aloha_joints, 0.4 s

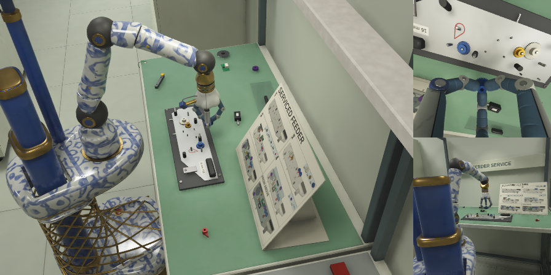R joints 36 13 -4 102 1 64 -93, 389 -263 68, 1 0 -100, 60 80 0, 10, tips 0 -14 131, 12 7 131, -11 6 131. Torso joints 405. Base. Camera -229 -1307 1093, 37 64 -67, 83 -55 -7
[0.620, 0.227, -0.063, 1.788, 0.018, 1.119, -1.623, 0.07, 0.000, -0.014, 0.131, 0.012, 0.007, 0.131, -0.011, 0.006, 0.131, 0.405, 0.000, 0.000, 0.000]

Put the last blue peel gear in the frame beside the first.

[0.762, 0.215, -0.140, 1.845, 0.028, 1.080, -1.827, 0.00, 0.000, -0.007, 0.126, 0.001, 0.001, 0.123, 0.000, 0.000, 0.123, 0.405, 0.000, 0.000, 0.000]
